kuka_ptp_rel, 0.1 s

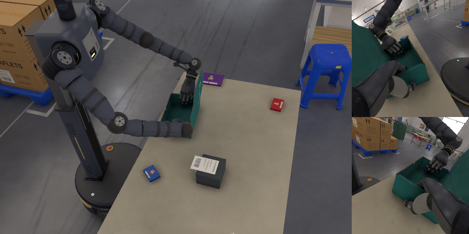R joints 44 20 -60 47 101 -79 -85, 475 -111 17, -31 10 -95, -13 98 14, 3, tips 20 37 124, 21 57 125, 4 54 123, -12 61 119, -28 55 109. L joints 40 22 -48 52 92 -80 -82, 491 130 29, -25 -13 -96, 5 99 -15, 4, tips 16 -40 122, 21 -59 125, 5 -60 124, -12 -62 120, -28 -62 109. Torso joints 822. Base. Camera 734 -1204 1264, -15 69 -71, 99 14 -7

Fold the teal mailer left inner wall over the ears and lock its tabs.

R: PTP_REL {A1 0.07, A2 -0.11, A3 0.01, A4 -0.29, A5 0.02, A6 -0.08, A7 -0.15}
R: GRIP(0.0)
L: PTP_REL {A1 0.63, A2 -0.92, A3 -0.18, A4 -2.27, A5 -0.04, A6 -0.53, A7 -0.50}
L: GRIP(0.0)
